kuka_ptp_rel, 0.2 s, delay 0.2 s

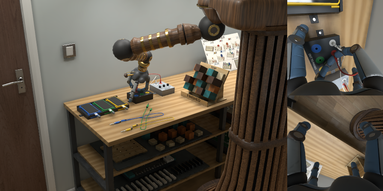R joints 100 83 -89 134 86 -96 -57, 411 -496 283, 0 0 -100, 0 100 0, 195, tips 0 -110 179, 109 0 179, 0 109 179, -109 0 179. L joints 68 77 -114 107 48 -62 -75, 683 409 57, 35 10 -93, 57 76 30, 3, tips 0 11 163, 115 0 177, -2 -12 163, -115 0 177. Torso joints 405. Base. Camera -1331 1165 938, 85 -34 -39, -38 -93 -1

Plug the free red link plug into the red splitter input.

L: PTP_REL {A1 0.06, A2 0.32, A3 1.05, A4 -2.35, A5 6.55, A6 1.44, A7 -4.29}
L: GRIP(0.0)
